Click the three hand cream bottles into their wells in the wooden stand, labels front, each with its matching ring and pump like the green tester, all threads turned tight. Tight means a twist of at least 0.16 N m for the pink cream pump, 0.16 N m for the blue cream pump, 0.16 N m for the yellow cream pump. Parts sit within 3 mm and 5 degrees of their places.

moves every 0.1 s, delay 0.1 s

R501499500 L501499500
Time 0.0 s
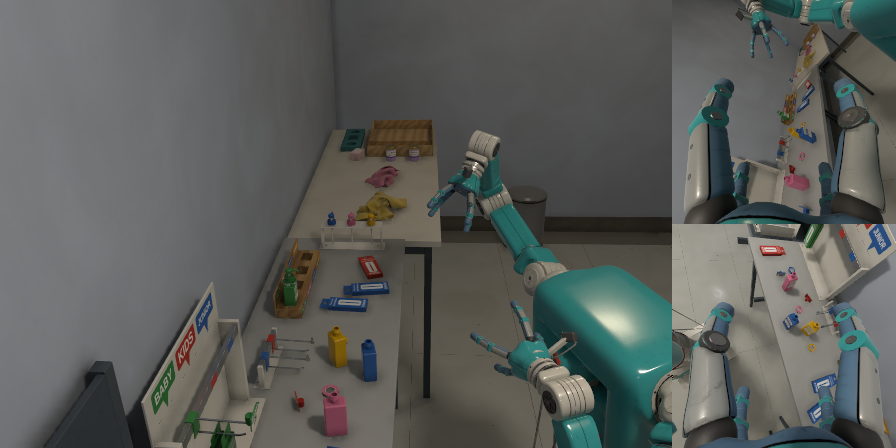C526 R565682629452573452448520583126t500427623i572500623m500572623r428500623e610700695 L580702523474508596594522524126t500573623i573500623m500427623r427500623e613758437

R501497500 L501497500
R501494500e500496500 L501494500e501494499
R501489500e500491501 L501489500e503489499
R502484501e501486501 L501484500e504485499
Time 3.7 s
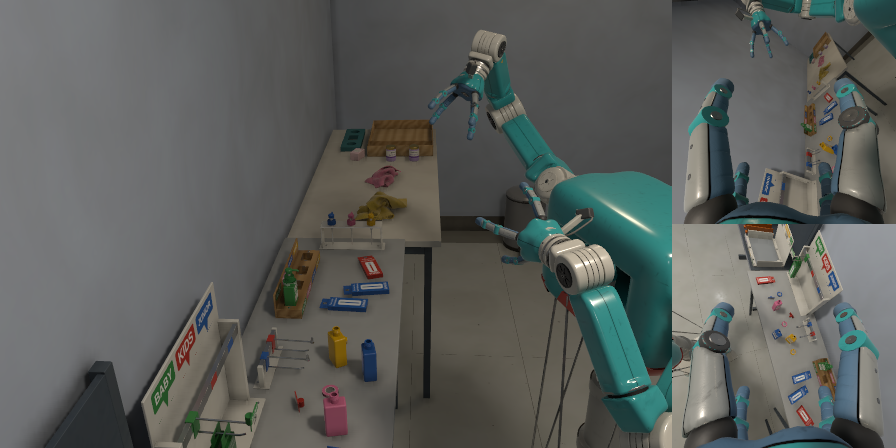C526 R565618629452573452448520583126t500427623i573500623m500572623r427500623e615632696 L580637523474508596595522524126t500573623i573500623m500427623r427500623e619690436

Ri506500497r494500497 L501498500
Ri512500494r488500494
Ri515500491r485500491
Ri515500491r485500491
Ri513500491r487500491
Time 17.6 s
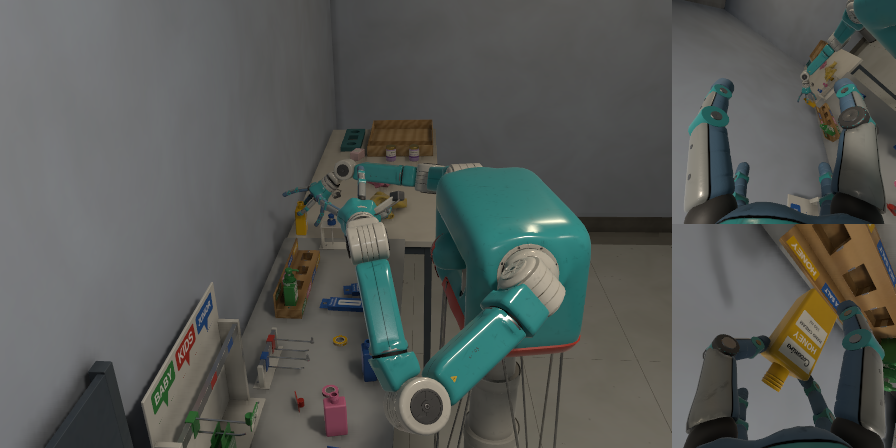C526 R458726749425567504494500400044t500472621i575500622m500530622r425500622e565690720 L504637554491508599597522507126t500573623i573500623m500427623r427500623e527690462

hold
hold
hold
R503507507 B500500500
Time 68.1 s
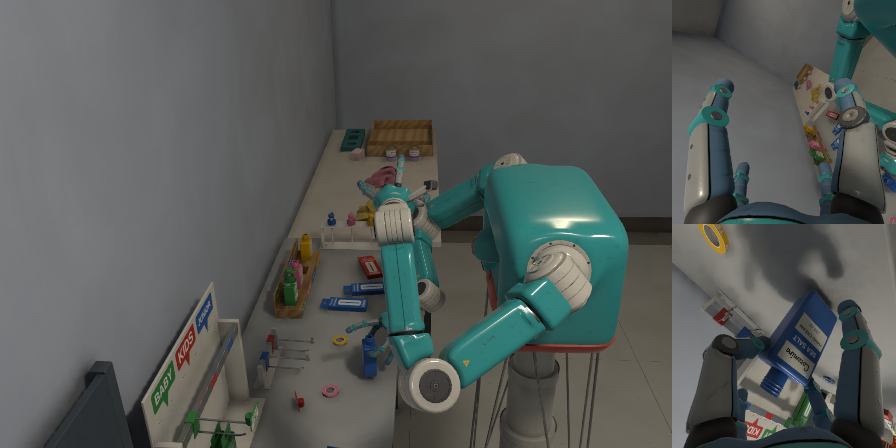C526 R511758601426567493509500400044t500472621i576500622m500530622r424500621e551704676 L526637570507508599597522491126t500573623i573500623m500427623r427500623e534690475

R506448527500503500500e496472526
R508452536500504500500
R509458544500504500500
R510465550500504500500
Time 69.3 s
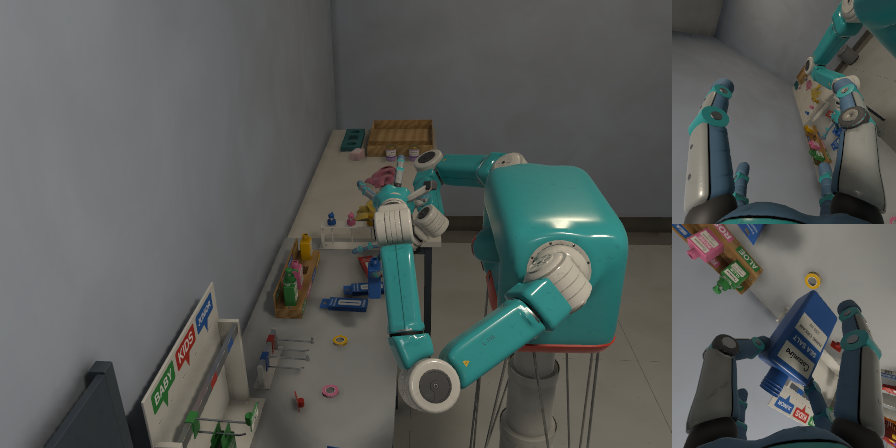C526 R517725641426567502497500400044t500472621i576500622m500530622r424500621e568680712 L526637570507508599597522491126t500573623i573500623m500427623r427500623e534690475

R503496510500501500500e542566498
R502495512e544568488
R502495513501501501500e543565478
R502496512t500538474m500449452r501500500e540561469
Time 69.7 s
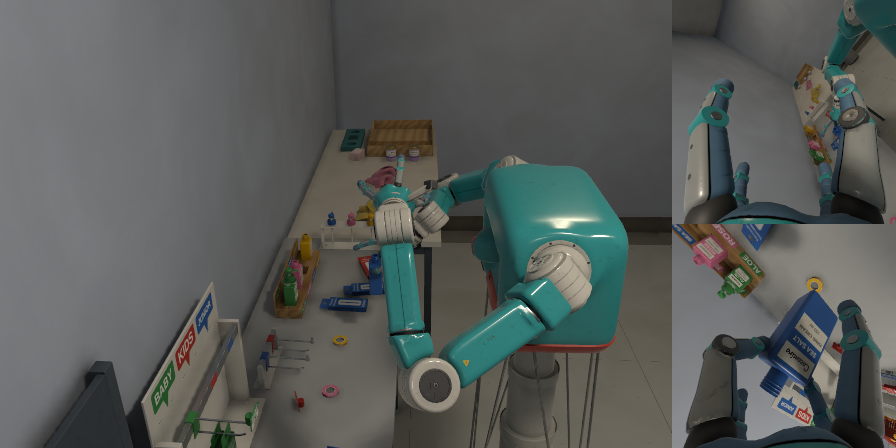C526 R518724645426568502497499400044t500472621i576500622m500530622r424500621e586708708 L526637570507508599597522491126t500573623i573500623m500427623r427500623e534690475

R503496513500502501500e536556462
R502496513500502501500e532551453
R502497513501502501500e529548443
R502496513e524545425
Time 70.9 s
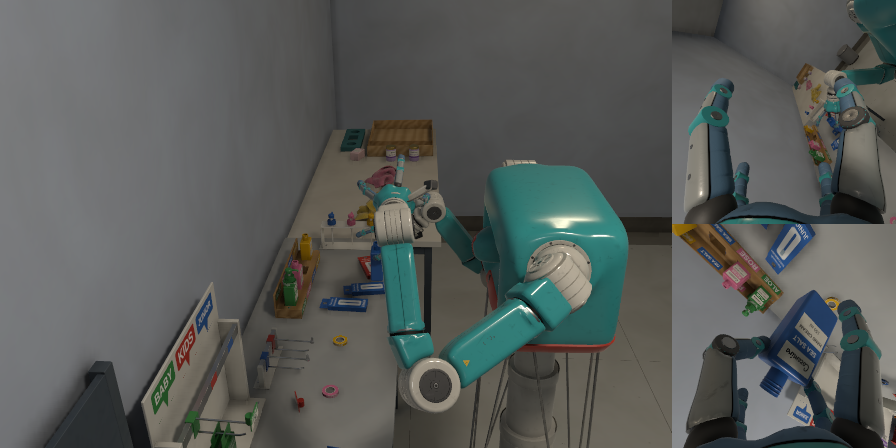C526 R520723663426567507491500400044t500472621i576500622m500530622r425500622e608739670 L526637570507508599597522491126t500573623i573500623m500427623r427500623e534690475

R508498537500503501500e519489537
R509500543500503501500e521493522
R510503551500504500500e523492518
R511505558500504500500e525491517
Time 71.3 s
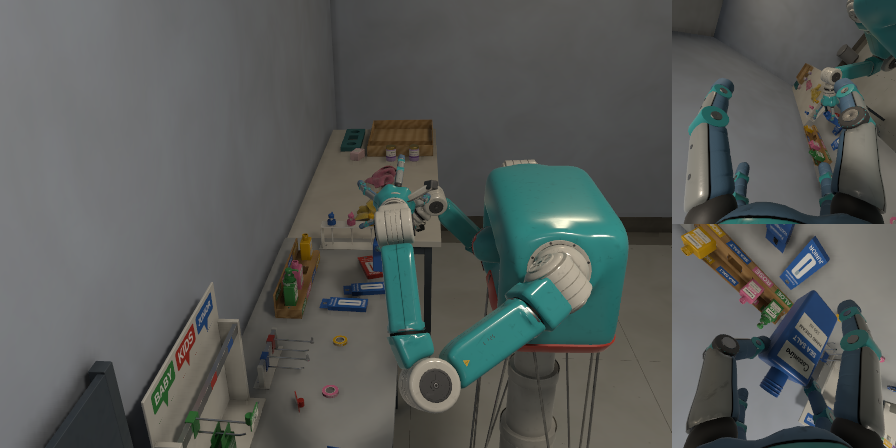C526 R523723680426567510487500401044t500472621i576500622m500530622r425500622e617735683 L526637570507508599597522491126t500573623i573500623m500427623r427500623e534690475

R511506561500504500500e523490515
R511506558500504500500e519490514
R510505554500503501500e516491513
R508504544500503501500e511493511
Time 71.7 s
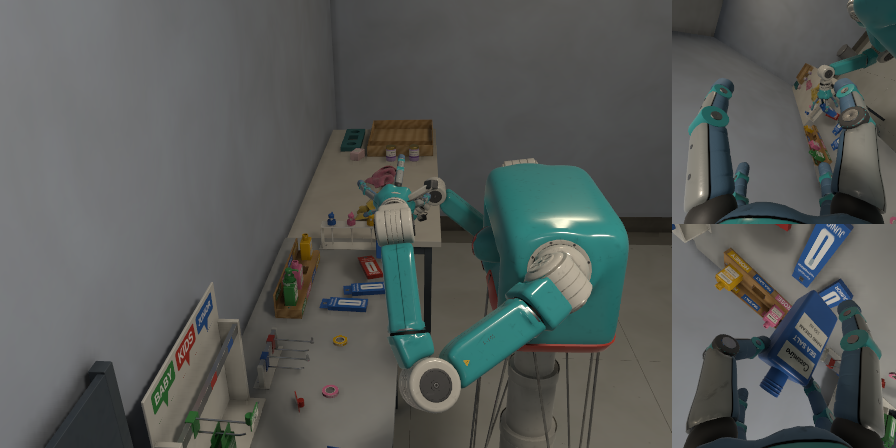C526 R527727705427567514481499402044t500472621i576500622m500530622r425500622e625731689 L526637570507508599597522491126t500573623i573500623m500427623r427500623e534690475

R506502532e506494508
R504500518
R502499507
hold
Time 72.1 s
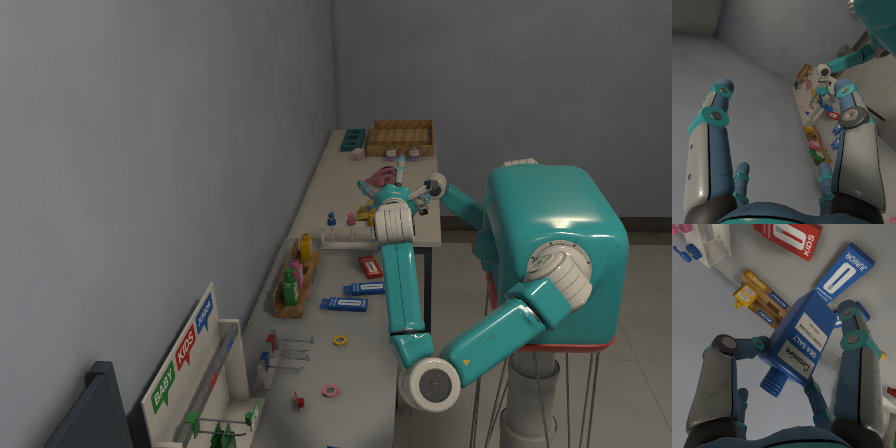C526 R529728717427567515479499402044t500472621i576500622m500530622r425500622e627729692 L526637570507508599597522491126t500573623i573500623m500427623r427500623e534690475

hold
R501498499
hold
B504500502
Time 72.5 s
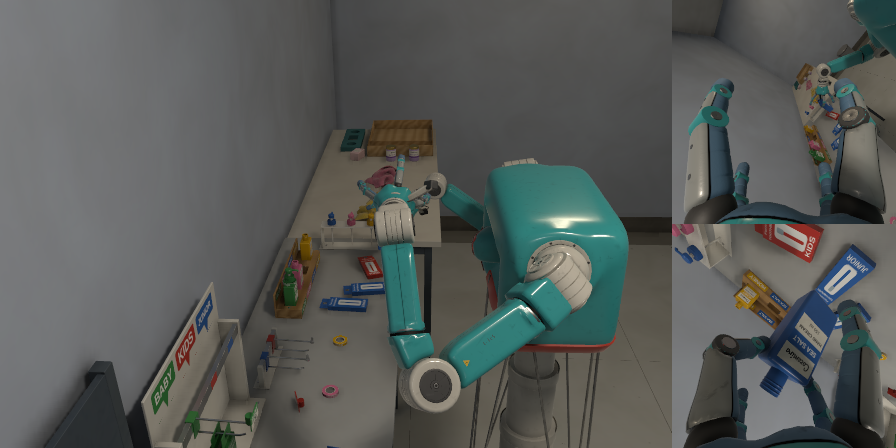C526 R529728717427567515479499402044t500472621i576500622m500530622r425500622e627729692 L526637570507508599597522491126t500573623i573500623m500427623r427500623e534690475

B515500509
B530501519
R495500500500500499500 B543501530
R493500499 B551501535
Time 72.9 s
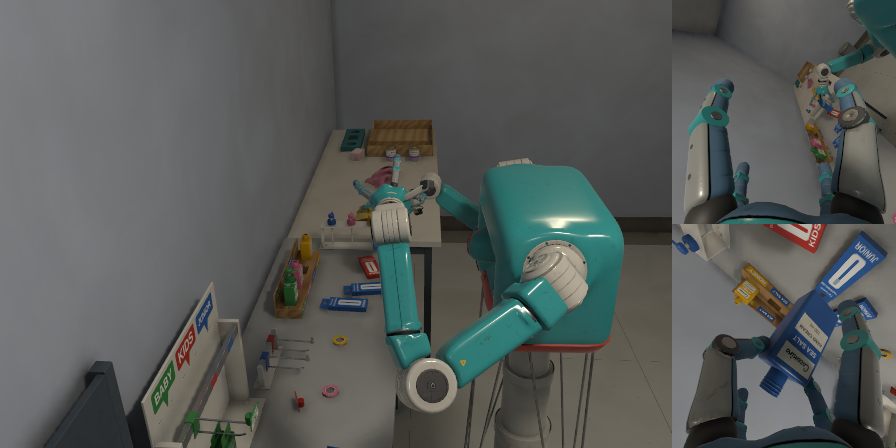C526 R517728715426566513482499402044t500472621i576500622m500530622r425500622e611729693 L519637568504508600597523494126t500573623i573500623m500427623r427500623e526690472

B555501539
B553502537
B546503528
B534504518
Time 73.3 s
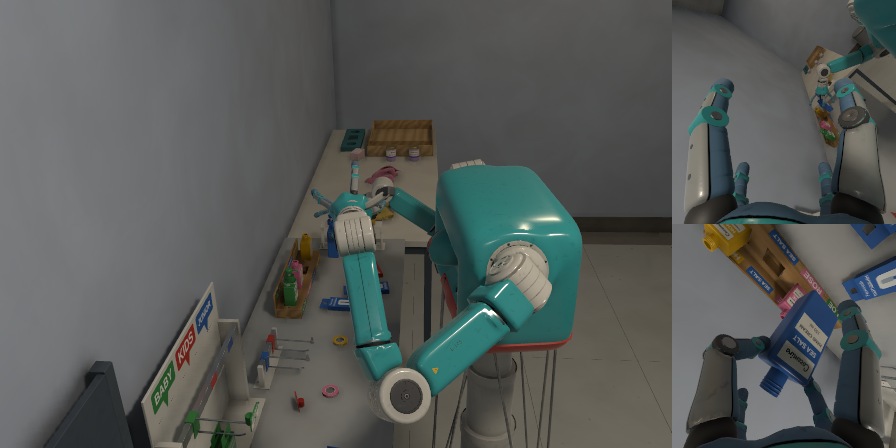C526 R478728706426567505493499400044t500472621i576500622m500530622r425500622e575729694 L496637560493508599597522505126t500573623i573500623m500427623r427500623e517690466

R504497501 B519504505
hold
Rt500538475m500449451
hold
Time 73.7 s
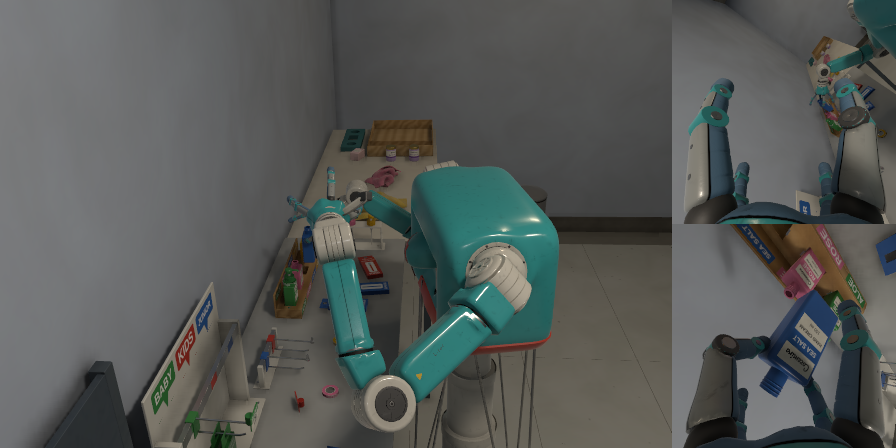C526 R469728703426567503495500400044t500472621i576500622m500530622r425500622e570729694 L490637557491508599597522507126t500573623i573500623m500427623r427500623e513690465

R498499499
hold
hold
hold
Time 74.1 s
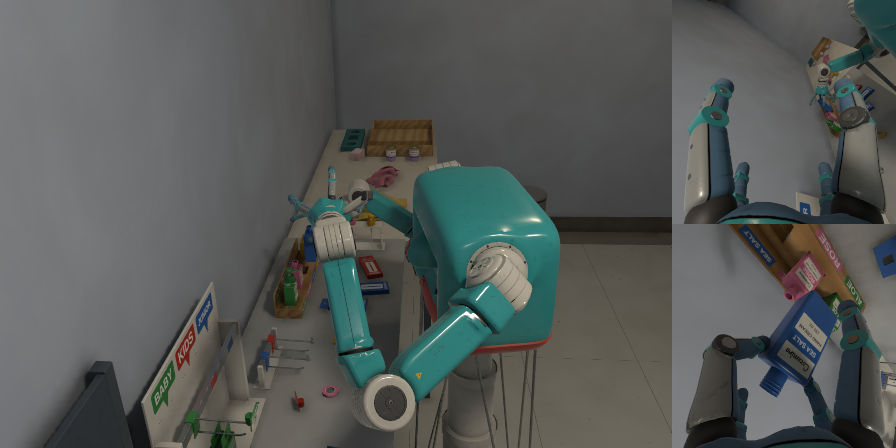C526 R469728703426567503495500400044t500472621i576500622m500530622r425500622e570729694 L489637558491508599597522507126t500573623i573500623m500427623r427500623e513690465

hold
hold
R499499502 B500500500
R498502511
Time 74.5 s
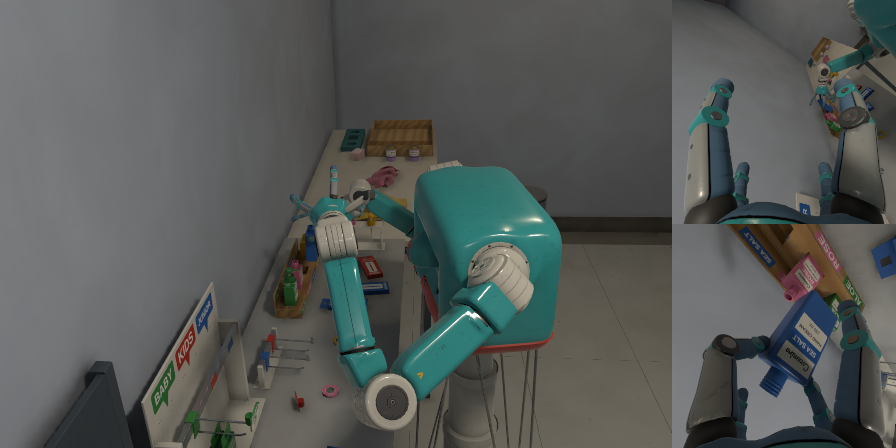C526 R469728703426567503495500400044t500472621i576500622m500530622r425500622e570729694 L490637558491508599597522507126t500573623i573500623m500427623r427500623e513690465

R495506523500501501500
R490512539
R486517550499501501500e490494510
R485524554499502502500e486495507
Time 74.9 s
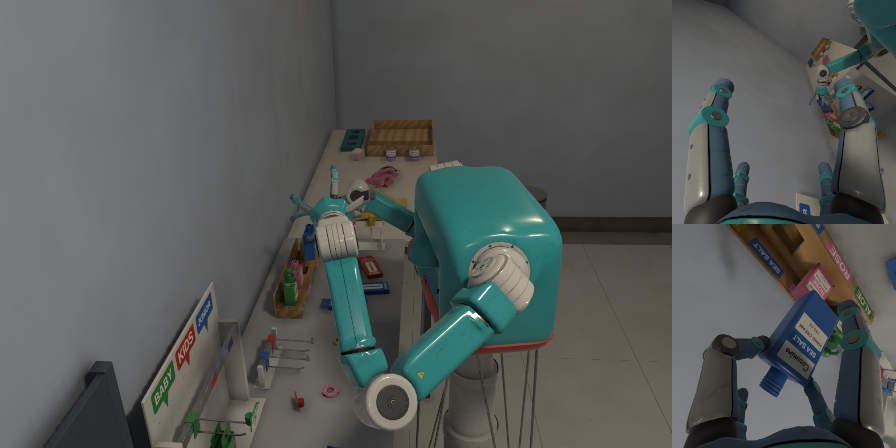C526 R466733716426567504494499400044t500472621i576500622m500530622r425500622e568726698 L490637557491508599597522507126t500573623i573500623m500427623r427500623e513690465

R487530551499503502500e485496505
R491533540
R493532527500501501500
R496526514500501501500
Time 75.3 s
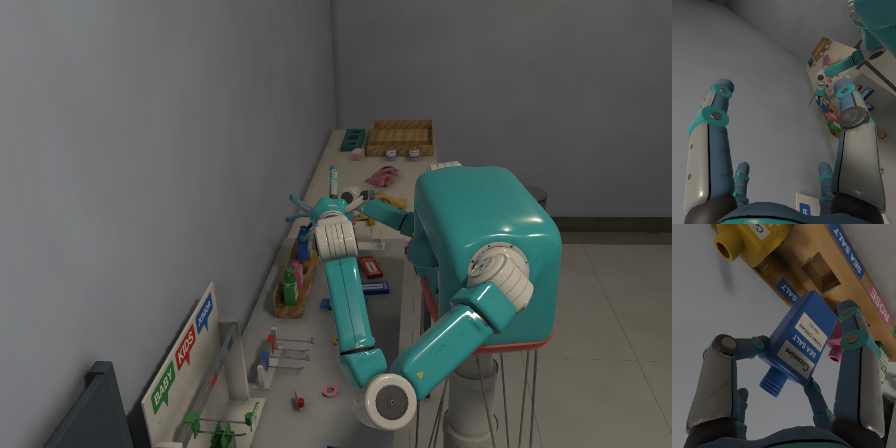C526 R460746735424565504492497400044t500472621i576500622m500530622r425500622e562725699 L490637558491508599597522507126t500573623i573500623m500427623r427500623e513690465

R499517505
R501509501
R501504500
R501501500
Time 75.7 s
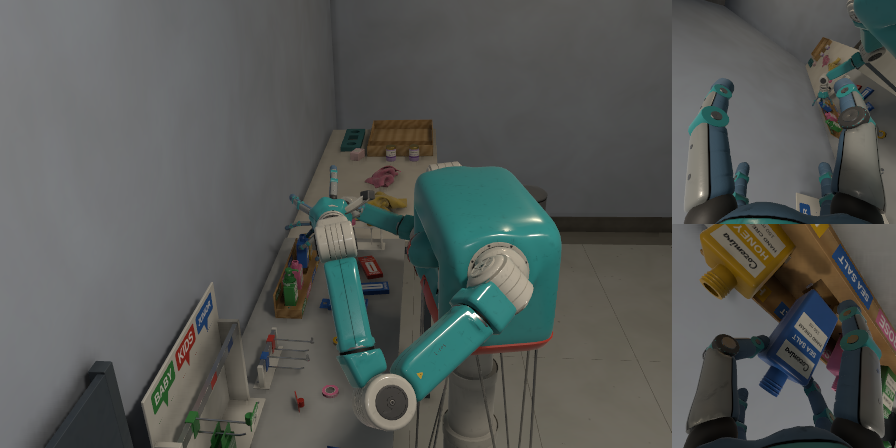C526 R459754737424565505491497400045t500471622i576500622m500530622r425500622e561726698 L490637558491508599597522507126t500573623i573500623m500427623r427500623e513690465

hold
hold
R500501499
R499503498
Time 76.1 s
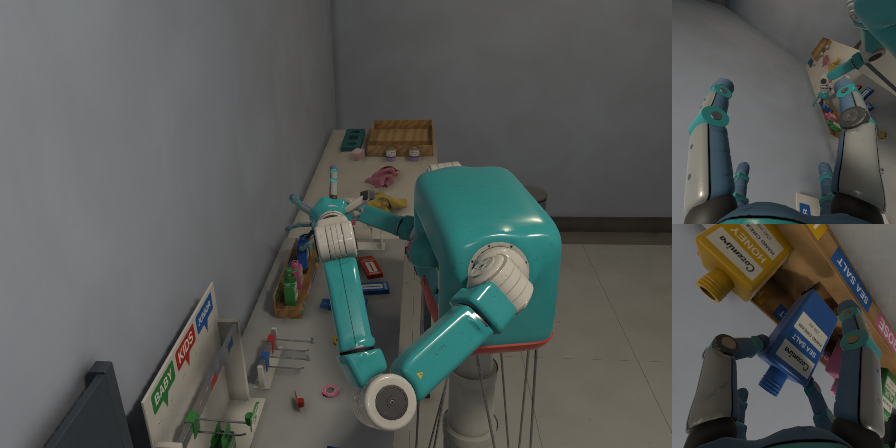C526 R459754737424565505491497400046t500471622i576500622m500530622r425500622e561726698 L490637558491508599597522507126t500573623i573500623m500427623r427500623e513690465

R499505498
R499504498
R500504499
R501504500
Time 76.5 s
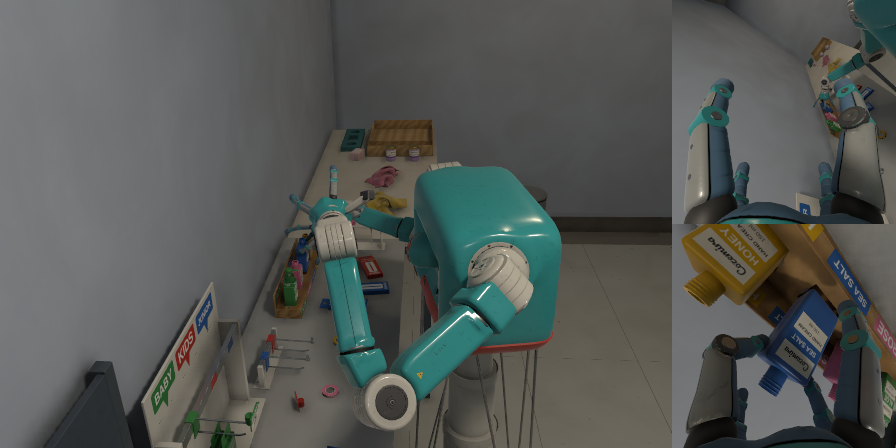C526 R458757737424565505491497400046t500471622i576500622m500530622r425500622e560726697 L490637558491508599597522507126t500573623i573500623m500427623r427500623e513690465

R501506500
R500506499
R500503499
hold
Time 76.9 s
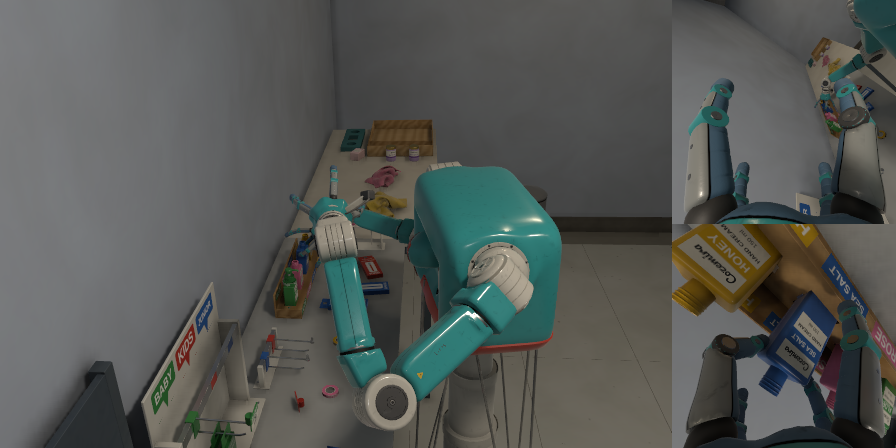C526 R458760737424565505491497400046t500471622i576500622m500530622r425500622e560727697 L490637558491508599597522507126t500573623i573500623m500427623r427500623e513690465

R501498500
hold
R501499500
R501501500t500540473
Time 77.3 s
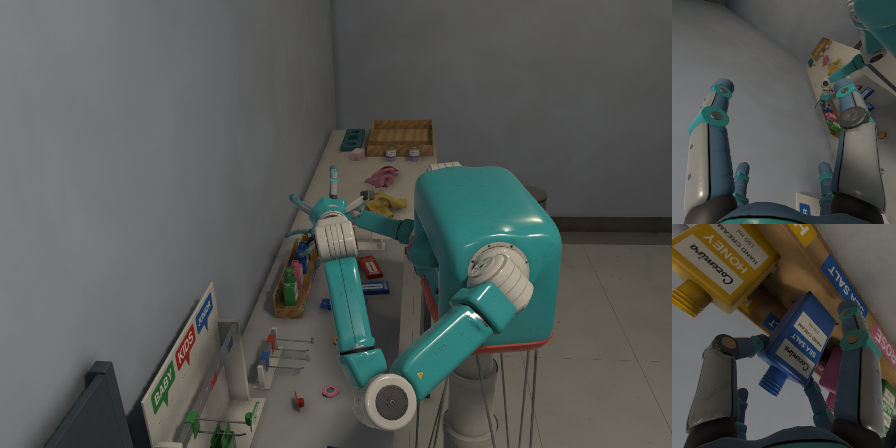C526 R458760737424565505491497400046t500471622i576500622m500530622r425500622e560727697 L490637558491508599597522507126t500573623i573500623m500427623r427500623e513690465

R501503500
R501504500
R501504500
R501504500
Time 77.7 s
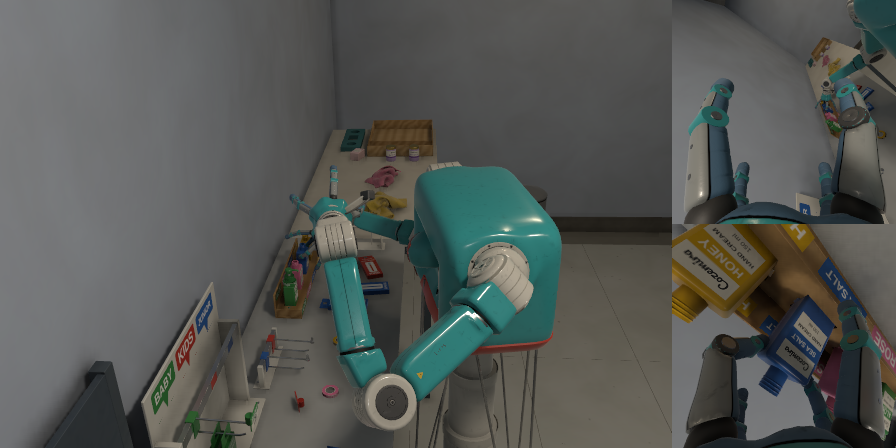C526 R458762737424565505491497400046t500471622i576500622m500530622r425500622e560727696 L490637558491508599597522507126t500573623i573500623m500427623r427500623e513690465

R501503500
R501504500
R501504500
R501506500e497503495
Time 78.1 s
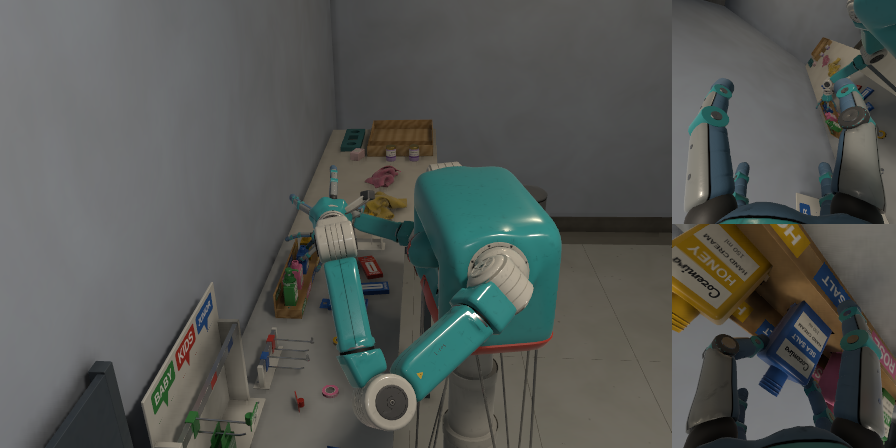C526 R458764737423564505491497400046t500471622i576500622m500530622r425500622e560727696 L490637558491508599597522507126t500573623i573500623m500427623r427500623e513690465

R502507500
R502509500
R503512500
R504514500
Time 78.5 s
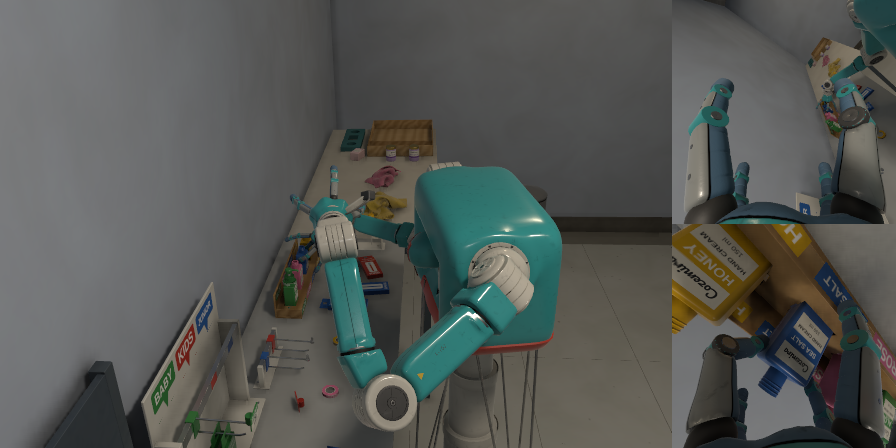C526 R457764737423563505492498400046t500471622i576500622m500531622r425500622e559728695 L490637557491508599597522507126t500573623i573500623m500427623r427500623e513690465

R504515500
R505517501499501497500t500540471m500448453
R506519501
R506522501
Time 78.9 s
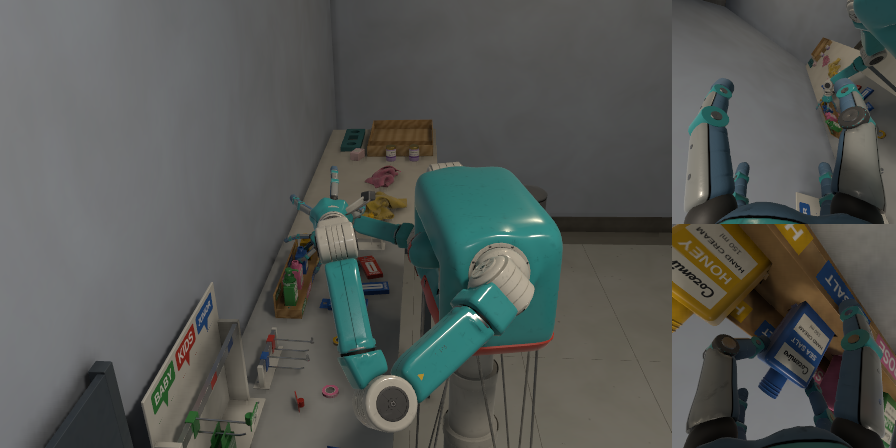C526 R457765736422563506491498400046t500472621i577500621m500532622r425500622e558728695 L491637557491507599597522507126t500573623i573500623m500427623r427500623e513690465

R506523501
R506521500
R506518500
R506516500
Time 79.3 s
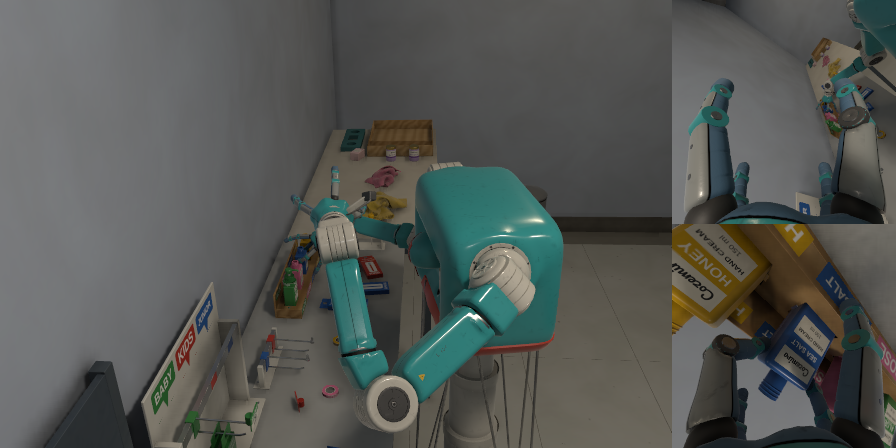C526 R457765737422562506491498400046t500473620i578500621m500533621r425500622e558728695 L491637557491507599597522507126t500573623i573500623m500427623r427500623e513690465

R506513500
R506511500
R506509500
R506506500
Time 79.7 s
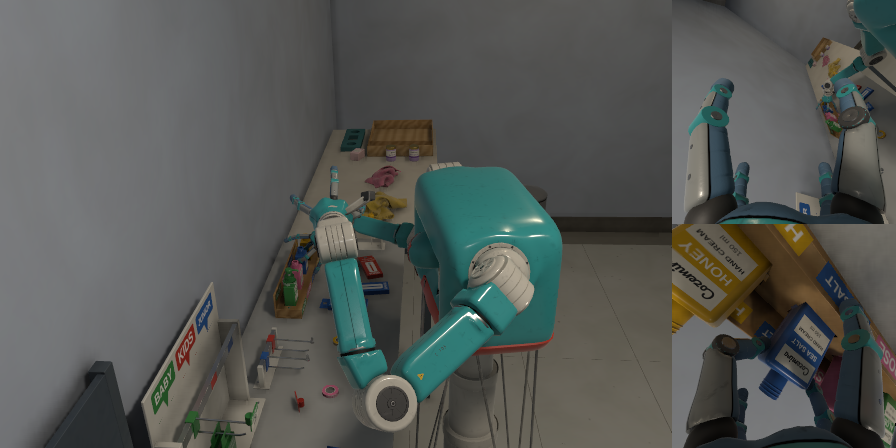C526 R457765737423563505492498400046t500473621i577500621m500533622r425500622e558728695 L490637557491508599597522507126t500573623i573500623m500427623r427500623e513690465

R506505500
hold
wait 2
R506502500
R506499500
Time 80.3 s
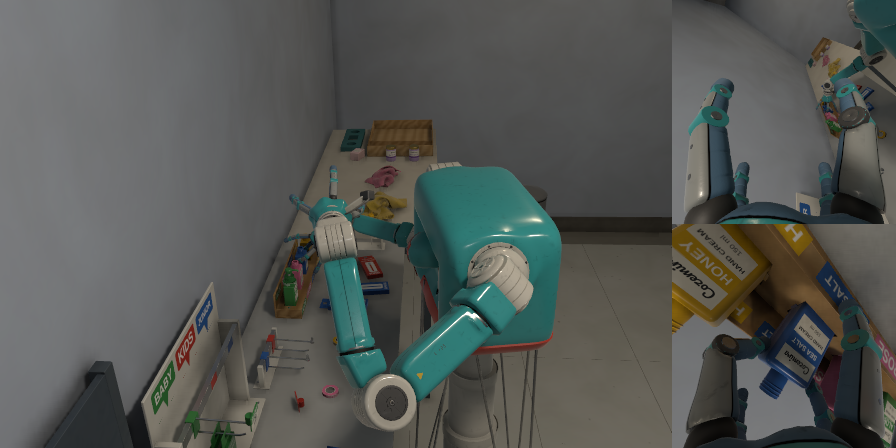C526 R457765737423564505492498400046t500473621i577500621m500533622r425500622e558728695 L490637557491508599597522507126t500573623i573500623m500427623r427500623e513690465

R506499500
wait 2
R506498500
R506497500
hold
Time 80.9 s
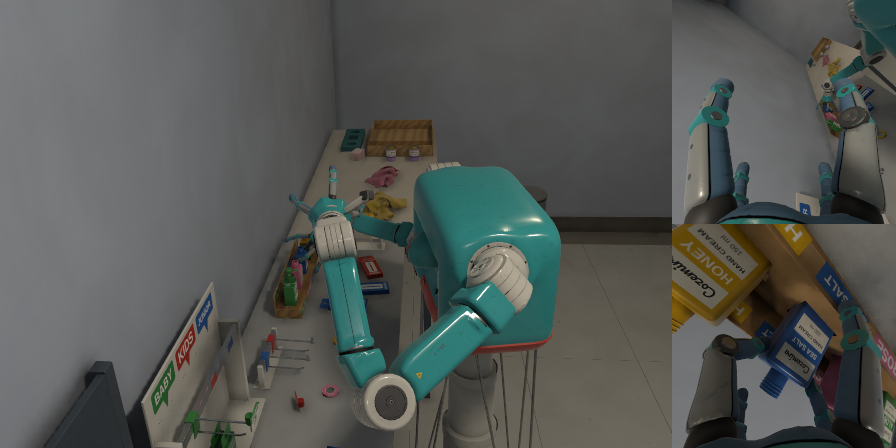C526 R457764736424565505491498400046t500473621i576500622m500532622r425500622e559728695 L490637558491508599597522507126t500573623i573500623m500427623r427500623e513690465

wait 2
R506498500t500523489m500465483
Rt500500499m500499500
Rt500499500m500501500
R505498501t500498500m500502500
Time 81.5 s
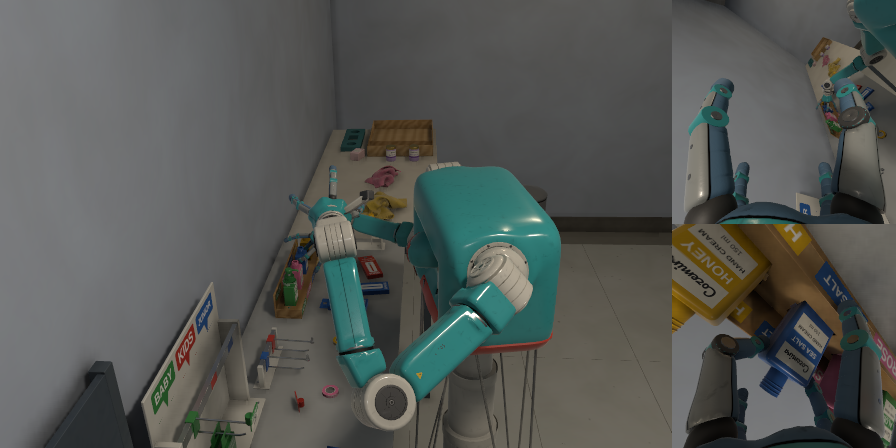C526 R458764736424565505491497400051t500470621i576500622m500534623r425500622e559728695 L490637558491508599597522507126t500573623i573500623m500427623r427500623e513690465

R504497501t500497500m500502500
R503496500t500491501i506500497m500506500r494500497
R508490499t500490501i512500493m500508500r490500495
R516482498t500491501i516500490r484500491
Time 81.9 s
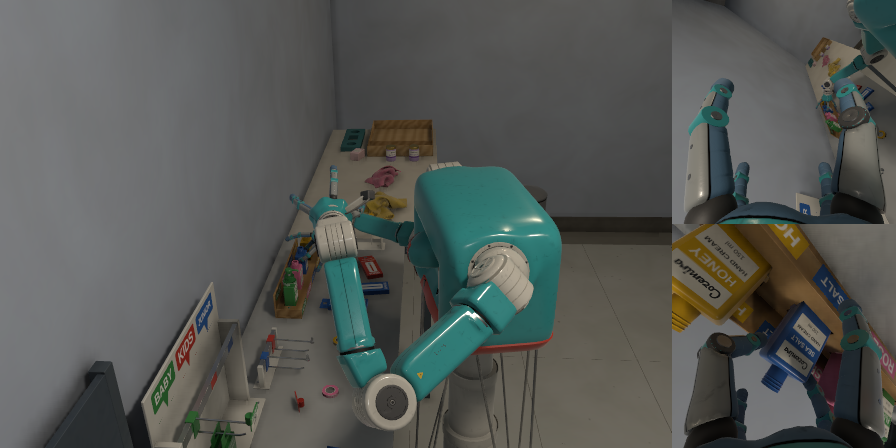C526 R460762736424565505491497400063t500463622i580500620m500540623r421500620e561728696 L490637558491508599597522507126t500573623i573500623m500427623r427500623e513690465

R524471497501501500500t500495501i511500493m500503500r488500493
R527462494502502500500t500497501i510500493r489500492e527500499
R522453487503505499500i506500495r492500494e522500497
R515447481504507499500r495500496e514500498
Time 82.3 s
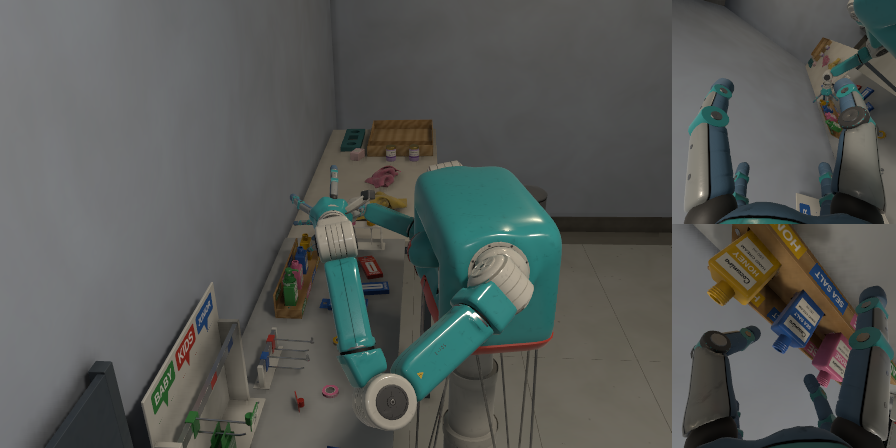C526 R470747734425565510487500401072t500458623i594500611m500543623r407500611e572727696 L490637558491508599597522507126t500573623i573500623m500427623r427500623e513690465

R507445474505508498500i502500498r497500498e502501500
R502450468506508497500e491502500
R497464462505508497500i501500499r499500499e484504495
R494481458504508498500e483508489
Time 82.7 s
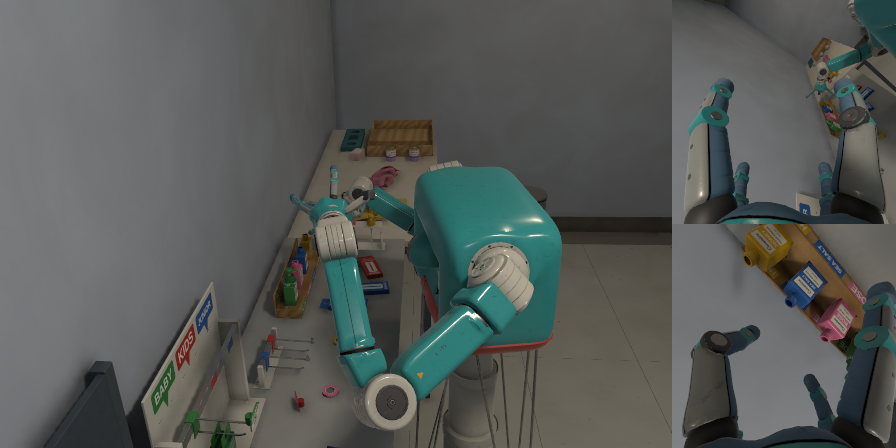C526 R471727721430566525475509404072t500458623i595500609m500543623r404500609e569728695 L490637558491508599597522507126t500573623i573500623m500427623r427500623e513690465

R493502457504507498500e487513481
R495517460504505498500e493515476
R498519470502503498500
R500514480501502499500
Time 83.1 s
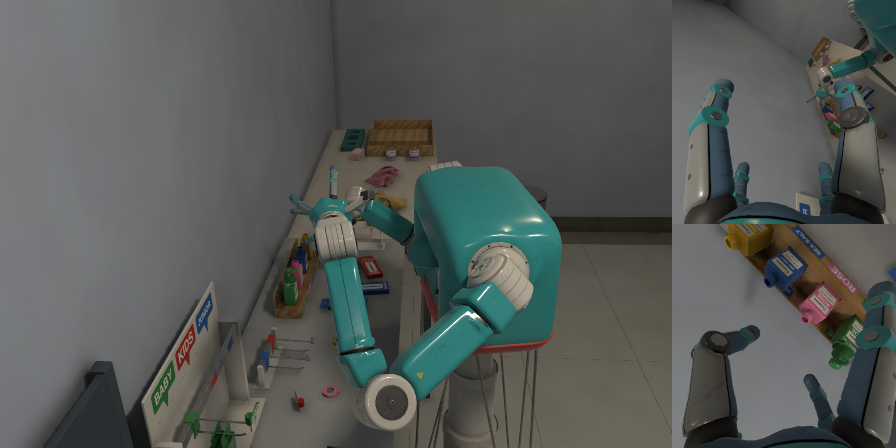C526 R470732705434567534467515407072t500458623i596500609m500543623r404500608e566734686 L490637557491508599597522507126t500573623i573500623m500427623r427500623e513690465

R500507490
hold
R501500500
hold
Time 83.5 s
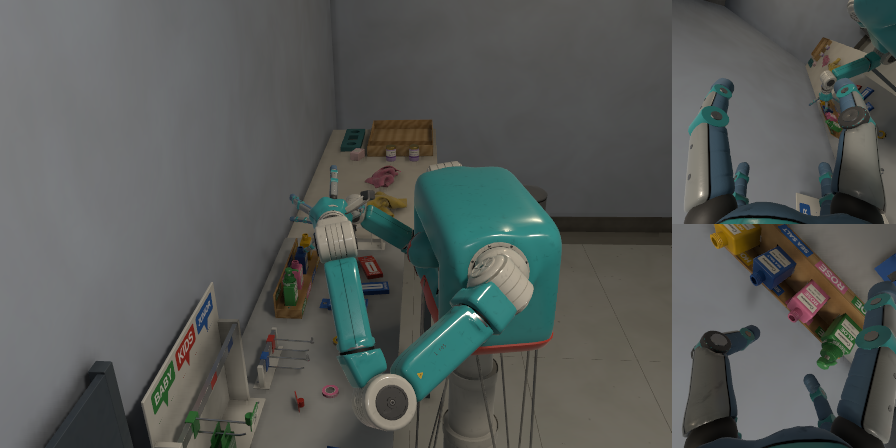C526 R470734703434567535466515407072t500458623i596500609m500543623r404500608e566735684 L490637558491508599597522507126t500573623i573500623m500427623r427500623e513690465

hold
hold
R500499501
R500500501
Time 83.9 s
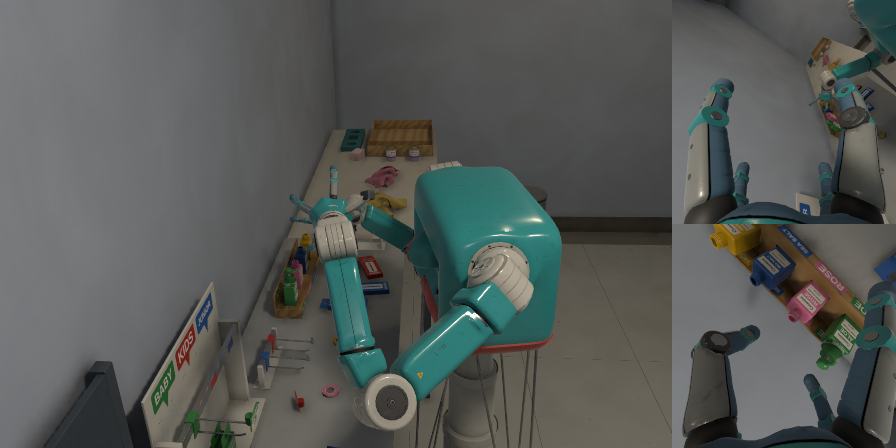C526 R470734703434567535466515407072t500458623i596500609m500543623r404500608e566735684 L490637558491508599597522507126t500573623i573500623m500427623r427500623e513690465

hold
hold
hold
Rt500498501i499500501m500501501r501500501
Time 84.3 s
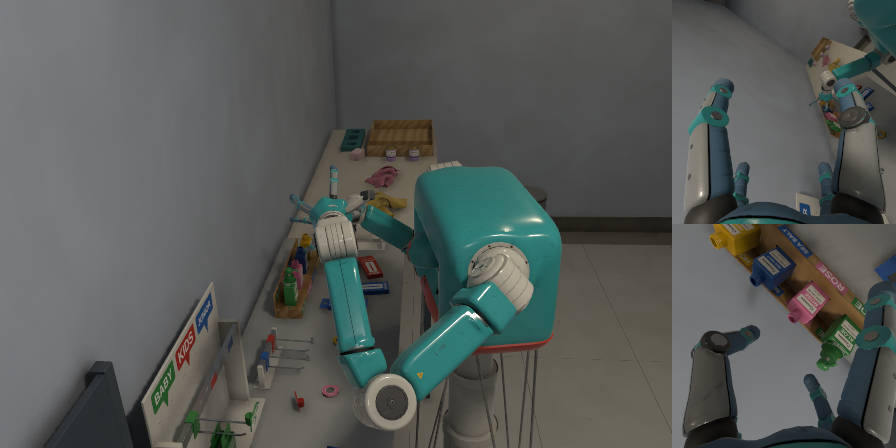C526 R469734703434567535466515407072t500458623i596500609m500543623r404500608e566734684 L490637558491508599597522507126t500573623i573500623m500427623r427500623e513690465

Rt500491502i494500505m500508502r506500505
Rt500480502i486500510m500519502r515500511
Rt500475500i480500513m500526500r520500513
Rt500480499i482500511m500523499r519500511
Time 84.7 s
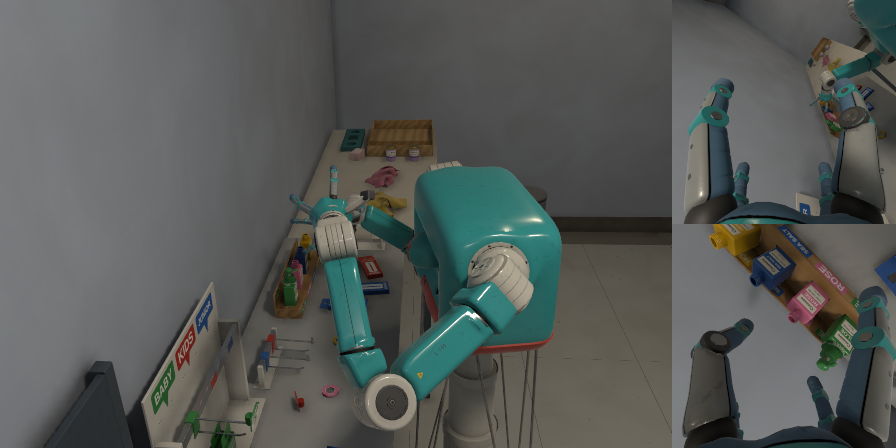C526 R469734703434567535466515407105t500440626i585500617m500559625r415500617e566735684 L490637558491508599597522507126t500573623i573500623m500427623r427500623e513690465

Rt500487498m500514498
hold
Rt500498499i497500501
hold
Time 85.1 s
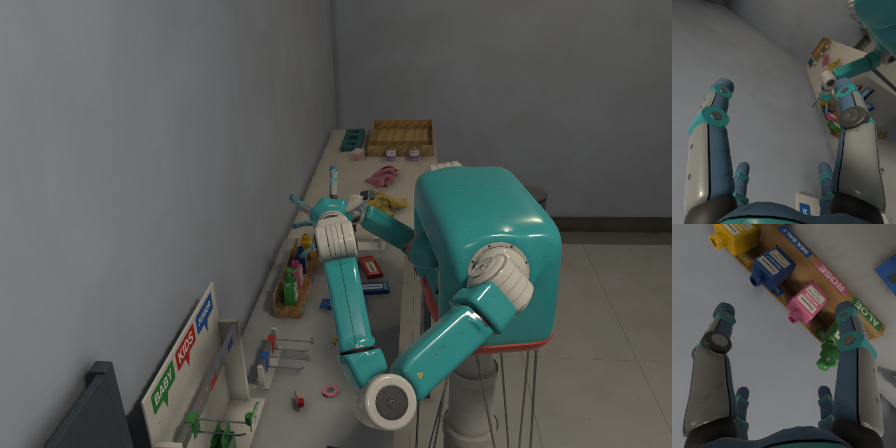C526 R469734703434567535466515407126t500427624i574500623m500573624r427500623e566735684 L490637558491508599597522507126t500573623i573500623m500427623r427500623e513690465

R504498495499501498500t500508500i491500500m500492500r509500500
R510498485496502495500t500512500i488500500m500488500r512500500
R514497476490503490500r511500500
R516496472484503482500t500508499i490500499m500491499r510500499
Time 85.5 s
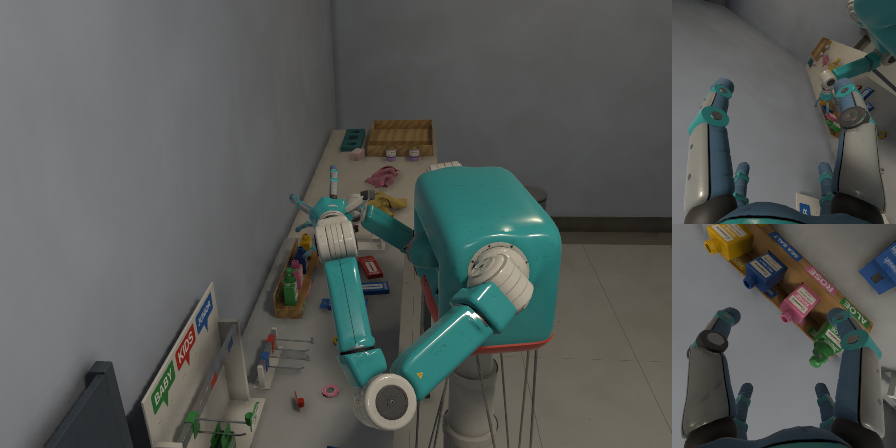C526 R473734697441574532465512407111t500438624i562500624m500562624r438500624e564735683 L490637558491508599597522507126t500573623i573500623m500427623r427500623e513690465

R515496473483503479500t500506499i490500499m500490499r511500499
R511495478485502482500t500506500i489500500m500489500r511500500e473484524
R509496481487502484500t500506500i488500500m500489500r512500500e487464556
R513496477488504483500t500506500i488500500m500488500r513500500e490450566
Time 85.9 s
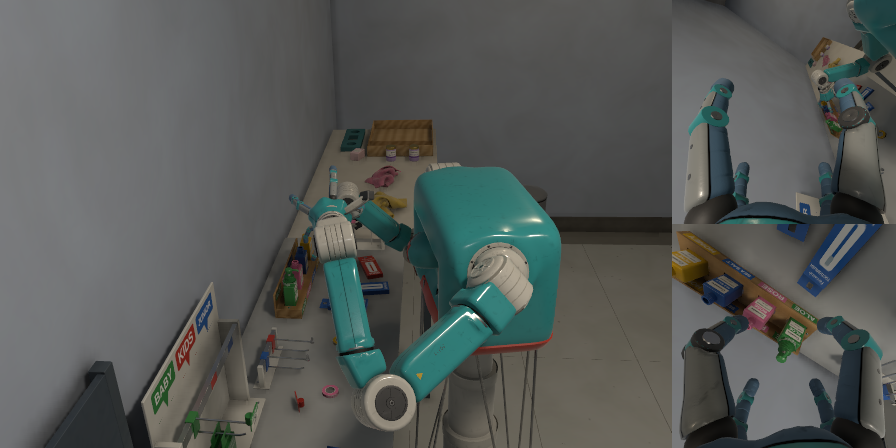C526 R479733686465592516463502407092t500445623i551500623m500551623r450500623e552728694 L490637557491508599597522507126t500573623i573500623m500427623r427500623e513690465

R520496464487507481500t500507500i488500500m500488500r512500500e483445556
R524496452487511480500t500508500i488500500m500488500r512500500e474451538
R525497444489513481500t500509500i495500500m500494500r505500500e467464519
R524499440492514485500t500509500i495500500m500495500r505500500e463477504
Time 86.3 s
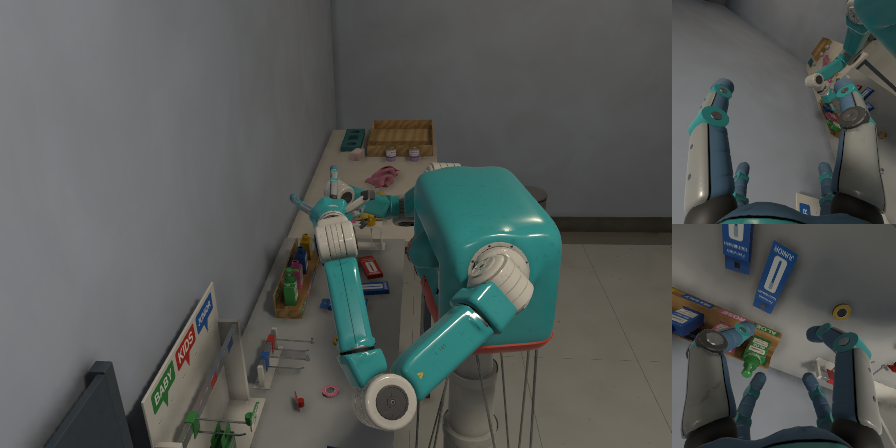C526 R489732668493600504450499413071t500454623i538500623m500538623r463500623e541708711 L490637557491508599597522507126t500573623i573500623m500427623r427500623e513690465

R521501438495515492500t500511500i496500500m500496500r503500500e462485494
R517505436497516496500t500508499i486500497m500486497r514500497e459490485
R513509435498516498500t500502500i498500500m500498500r502500500e454494476
R507513435499516500500t500508499i490500498m500490498r510500498e452496469
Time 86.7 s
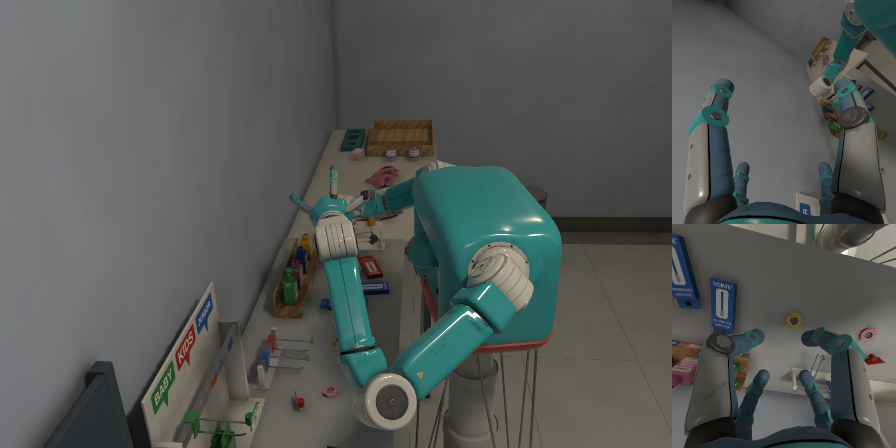C526 R497734642501600501432501427052t500464623i530500622m500530622r471500622e523703704 L490637558491508599597522507126t500573623i573500623m500427623r427500623e513690465

R502517437498516502500t500502500i505500501m500504501r495500501e455495464
R498521439496516506500e461494465
R494526442492515512500e475504468
R491529446488514517500e494521470
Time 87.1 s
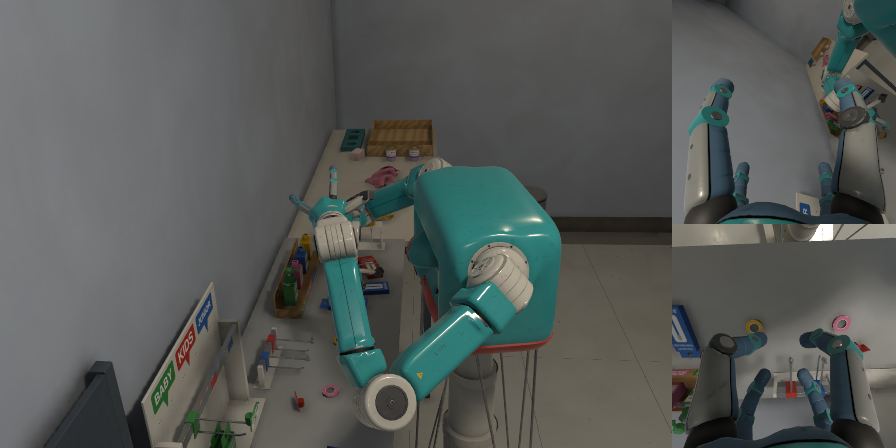C526 R496744615491600496417490444053t500467623i533500623m500533623r467500623e507702688 L490637557491508599597522507126t500573623i573500623m500427623r427500623e513690465

R488532450486513519500
R488532457486511516500m500501500
R489527467489508511500
R489525475495507502500
